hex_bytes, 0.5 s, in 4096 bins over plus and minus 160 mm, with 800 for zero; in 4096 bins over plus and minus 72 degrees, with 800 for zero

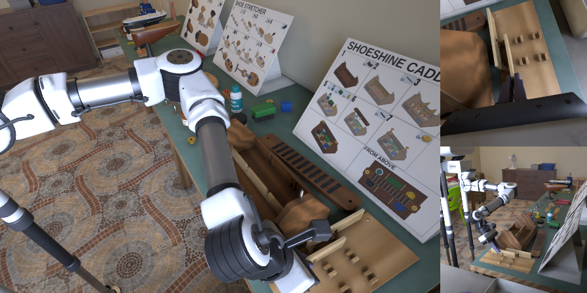R 112 481 206, 53 81 25, 43 1 -91, 5. Base. Camera 514, -6 66 75, 100 9 0

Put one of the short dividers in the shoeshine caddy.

94A7FE63E800800800FFF800800800
